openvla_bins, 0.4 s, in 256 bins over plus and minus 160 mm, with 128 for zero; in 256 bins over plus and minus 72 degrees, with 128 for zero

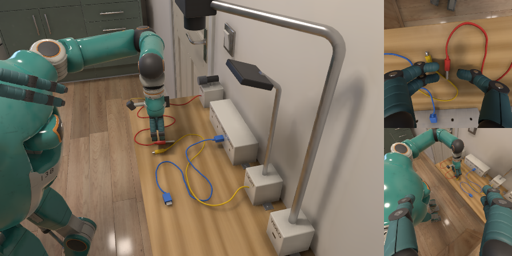R -295 -69 568, 27 7 96, 94 18 -28, 126, tips 0 -75 146, 12 74 147, -12 74 147. L -106 18 1034, 2 80 60, -10 -60 80, 29, tips 0 24 129, 12 -23 130, -12 -23 131. Base. Camera 680, -1 -80 -60

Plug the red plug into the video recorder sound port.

128 128 128 128 128 128 255 128 128 128 128 128 128 128 128 128 129 134 133 128 126 128 52 128 126 128 128 130 128 128 130 128 128 128 128
